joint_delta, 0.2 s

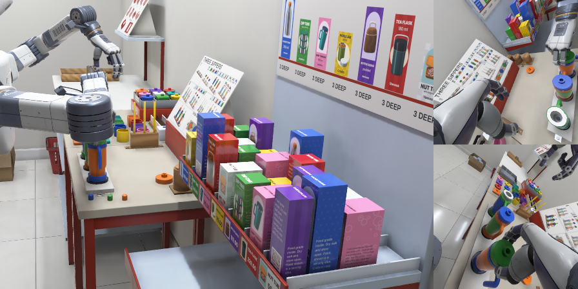R joints 93 45 -87 132 85 -55 14, 376 -27 1003, 2 1 -100, 26 97 2, 50, tips 13 14 124, 24 79 125, 6 79 124, -10 43 56, -22 41 51. L joints 101 72 -66 119 103 -82 12, 441 249 1163, 1 0 -100, -77 64 0, 57, tips 15 -10 125, 24 -82 125, 6 -83 125, -9 -40 66, -21 -39 59. Torso joints 669. Base. Camera 228 -1577 1471, 32 90 -29, 95 -32 5

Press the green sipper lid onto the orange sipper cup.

R490499490496494501496486t506541487i498479496m500481495r500500500l501499501 L500496499494500498498501t500500500i500500500m500500500r500500500l499500499 T499 B500500500
